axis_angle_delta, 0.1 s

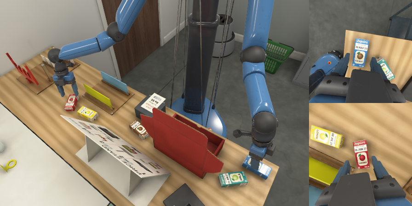R 409 -656 77, 21 5 -98, 24 -97 0, 67. L 599 311 76, 9 19 -98, 91 -42 0, 64. Base. Camera 1066 53 905, -62 -21 -76, -25 97 -7

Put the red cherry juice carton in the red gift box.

right position: 1.0 -0.2 -3.8; rotation: -0.28 0.20 -0.94 0.7
left position: 0.4 0.7 -3.8; rotation: 0.24 -0.22 0.94 0.7; gripper: 6.2
base: 0.0 0.0 0.0
